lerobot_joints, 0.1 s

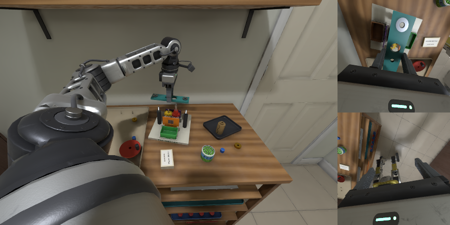R joints 138 45 -107 108 -53 98 -120, 361 -181 365, 0 0 -100, 0 -100 0, 110. L joints 63 77 -49 89 -96 104 -38, 408 482 195, -1 0 -100, -73 -68 0, 44. Torso joints 448. Base. Head 53 37. Camera 93 70 495, 48 64 -60, 80 -60 0
{"right_j1.pos": 137.9, "right_j2.pos": 44.9, "right_j3.pos": -107.0, "right_j4.pos": 107.6, "right_j5.pos": -53.4, "right_j6.pos": 97.5, "right_j7.pos": -119.9, "right_grip.pos": 100, "left_j1.pos": 62.5, "left_j2.pos": 77.0, "left_j3.pos": -48.9, "left_j4.pos": 89.4, "left_j5.pos": -96.2, "left_j6.pos": 104.3, "left_j7.pos": -37.7, "left_grip.pos": 40, "t1.pos": 448.3, "forward.pos": 0.0, "left.pos": 0.0, "turn_left.pos": 0.0, "pan.pos": 53.3, "tilt.pos": 37.1}

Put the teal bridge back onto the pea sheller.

{"right_j1.pos": 137.9, "right_j2.pos": 44.9, "right_j3.pos": -107.0, "right_j4.pos": 107.6, "right_j5.pos": -53.3, "right_j6.pos": 97.5, "right_j7.pos": -119.9, "right_grip.pos": 100, "left_j1.pos": 62.5, "left_j2.pos": 75.6, "left_j3.pos": -51.0, "left_j4.pos": 88.5, "left_j5.pos": -96.8, "left_j6.pos": 101.8, "left_j7.pos": -38.3, "left_grip.pos": 30, "t1.pos": 448.4, "forward.pos": 0.0, "left.pos": 0.0, "turn_left.pos": 0.0, "pan.pos": 53.2, "tilt.pos": 37.1}
